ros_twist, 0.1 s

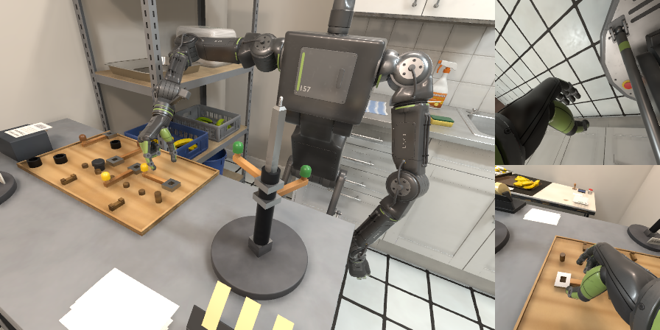R 443 -342 935, 11 42 -90, 98 -19 3, 35, tips 14 12 124, 15 81 126, 6 43 74, -10 40 66, -21 39 60. L 43 282 462, -87 5 -50, -47 -40 79, 50, tips 15 -14 125, 21 -79 126, 4 -80 125, -12 -80 122, -28 -82 109. Base. Camera 909 158 1327, -78 -37 -51, -47 88 7

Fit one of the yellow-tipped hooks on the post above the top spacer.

right_twist: {linear: {x: -0.008, y: -0.007, z: -0.030}, angular: {x: 0.01, y: 0.01, z: -0.04}}
right_gripper: {position: 0.035}
right_thumb: {thumb_x: 0.000, thumb_y: 0.000, thumb_z: 0.000}
right_index: {index_x: 0.000, index_y: 0.000, index_z: 0.000}
right_middle: {middle_x: 0.000, middle_y: 0.000, middle_z: 0.000}
right_ring: {ring_x: 0.000, ring_y: 0.000, ring_z: 0.000}
right_little: {little_x: 0.000, little_y: 0.000, little_z: 0.000}
left_twist: {linear: {x: 0.000, y: 0.000, z: 0.000}, angular: {x: 0.00, y: 0.00, z: 0.00}}
left_gripper: {position: 0.050}
left_thumb: {thumb_x: 0.000, thumb_y: 0.000, thumb_z: 0.000}
left_index: {index_x: 0.000, index_y: 0.000, index_z: 0.000}
left_middle: {middle_x: 0.000, middle_y: 0.000, middle_z: 0.000}
left_ring: {ring_x: 0.000, ring_y: 0.000, ring_z: 0.000}
left_little: {little_x: 0.000, little_y: 0.000, little_z: 0.000}
cmd_vel: {linear: {x: 0.000, y: 0.000}, angular: {z: 0.00}}
